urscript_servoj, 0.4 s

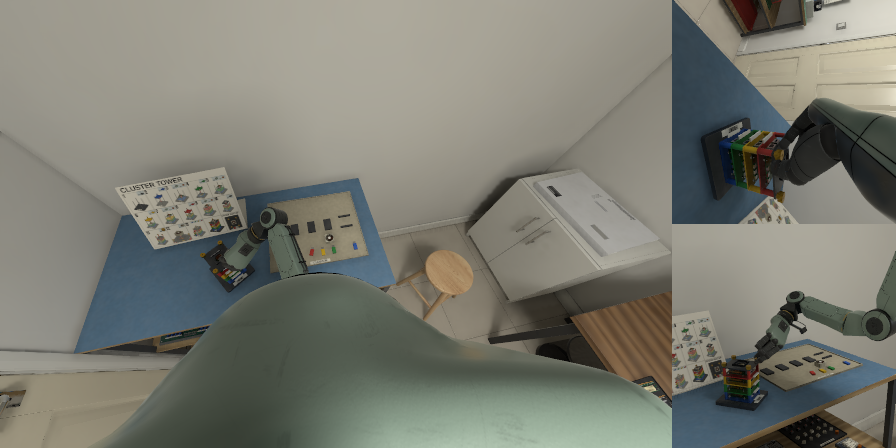R joints -13 12 89 57 -97 -142, 508 298 155, 38 61 -69, -85 53 0, 11, tips 19 34 149, 21 77 149, 8 52 90, -14 48 80. Torso joints 826. Base. Camera 98 -14 941, 52 -11 -85, -20 -98 0
servoj([-0.2257, 0.2081, 1.5543, 0.9962, -1.6932, -2.4724])
rq_move(230)
set_thumb([0.019, 0.034, 0.149])
set_index([0.021, 0.077, 0.149])
set_middle([0.008, 0.052, 0.090])
set_ring([-0.014, 0.048, 0.080])
set_torso([0.826])
set_base([0.000, 0.000, 0.0000])

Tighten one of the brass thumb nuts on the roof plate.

servoj([-0.2260, 0.3226, 1.3975, 0.9952, -1.8536, -2.6262])
set_thumb([0.020, 0.034, 0.149])
set_index([0.021, 0.077, 0.150])
set_middle([0.008, 0.052, 0.089])
